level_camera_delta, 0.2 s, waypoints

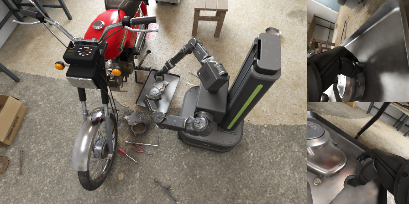R -57 1532 1070, -7 96 -29, -97 -1 23, 60, tips 13 3 104, 20 75 106, 5 75 105, -8 34 56, -18 33 50. L -79 1530 846, -15 92 37, -92 0 -38, 2, tips 13 -33 102, 13 -56 105, 5 -38 53, -8 -36 47, -18 -35 43. Base. Camera 1551, -7 88 47, 100 7 0

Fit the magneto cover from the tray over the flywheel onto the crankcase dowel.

R499501498500500500497t500503500i500498500m500498500r500500500l500500500 L500499500500500500498t503466478i513552456m500500500r500500500l500500500 B500500500
